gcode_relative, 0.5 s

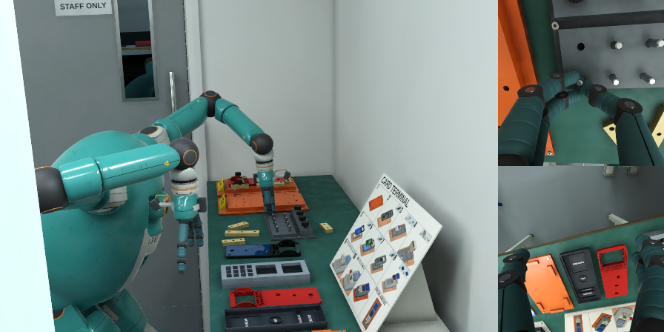R 326 -368 171, 0 1 -100, 0 100 1, 126, tips 0 -75 146, 12 74 147, -12 74 147. L 447 336 37, 7 6 -100, 9 -99 -6, 0, tips 0 7 145, 12 -10 147, -12 -4 145. Base. Camera 640 -1674 720, -12 96 -25, 99 12 -4

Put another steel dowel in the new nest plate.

T2 G91 G1 X-12.2 Y7.1 Z42.4 A0.5 B-0.1 C1.6 S0.2
T2 M100 (middle) 0.0 1.1 -0.7
